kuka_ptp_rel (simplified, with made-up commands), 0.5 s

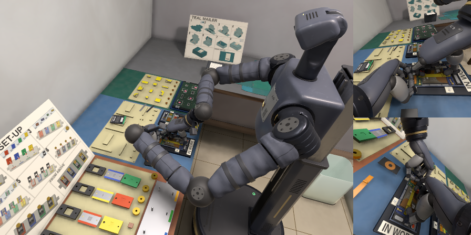R joints 64 10 -88 107 28 -97 91, 455 66 12, -1 0 -100, 100 1 -1, 35, tips 15 12 111, 15 80 111, 6 44 75, -10 40 66, -21 39 60. L joints 45 25 -41 76 89 -83 -32, 518 81 7, -41 -20 -89, -35 93 -5, 0, tips 18 -40 104, 20 -52 107, 6 -45 62, -10 -43 55, -22 -42 50. Torso joints 642. Base. Camera 330 800 790, 13 -75 -65, -96 -25 10

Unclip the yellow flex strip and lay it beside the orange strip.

R: PTP_REL {A1 -0.59, A2 0.00, A3 -0.49, A4 -0.63, A5 -0.71, A6 0.75, A7 0.05}
R: GRIP(28.1)
R: SET_thumb({thumb_x 0.5, thumb_y 4.2, thumb_z -3.8})
R: SET_index({index_x 1.0, index_y -4.4, index_z -3.2})
L: SET_thumb({thumb_x 2.4, thumb_y -14.7, thumb_z -10.2})
L: SET_index({index_x 3.4, index_y 13.5, index_z -10.1})
L: SET_middle({middle_x 0.0, middle_y 0.7, middle_z -0.8})
L: SET_ring({ring_x -0.2, ring_y 0.5, ring_z -0.7})
L: SET_little({little_x -0.4, little_y -0.1, little_z 0.2})
